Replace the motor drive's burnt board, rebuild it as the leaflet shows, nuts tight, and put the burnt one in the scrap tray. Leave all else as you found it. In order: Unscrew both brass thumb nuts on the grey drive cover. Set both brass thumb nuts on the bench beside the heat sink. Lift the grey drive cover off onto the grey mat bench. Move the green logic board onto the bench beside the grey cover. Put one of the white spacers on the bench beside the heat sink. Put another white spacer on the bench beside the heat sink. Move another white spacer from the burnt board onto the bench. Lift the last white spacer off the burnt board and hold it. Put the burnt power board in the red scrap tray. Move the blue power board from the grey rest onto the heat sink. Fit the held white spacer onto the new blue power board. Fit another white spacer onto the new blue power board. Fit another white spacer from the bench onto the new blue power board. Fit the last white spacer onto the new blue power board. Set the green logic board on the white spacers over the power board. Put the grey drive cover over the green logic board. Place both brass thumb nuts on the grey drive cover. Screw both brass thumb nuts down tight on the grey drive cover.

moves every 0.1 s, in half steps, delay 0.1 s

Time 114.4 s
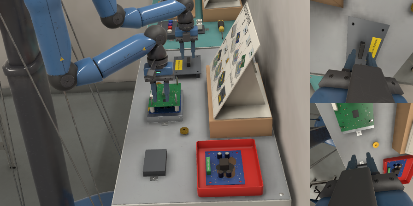C529 R492720635500600500600500494031e420673603 L520737757500600500400500506034e450670721

L498520499
L499538497
L499534497
L500522500
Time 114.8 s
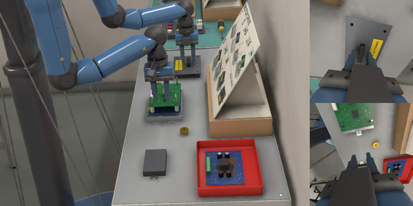C529 R492720635500600500600500494031e420673603 L520742757500600500400500506034e450670721

L500512500
hold
hold
L500498500500500500466
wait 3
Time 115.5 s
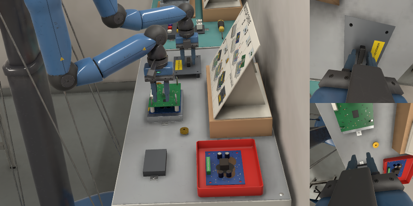C529 R492720635500600500600500494031e420673603 L520744757500600500400500506034e451670721

hold
hold
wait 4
L500496500
L498486499
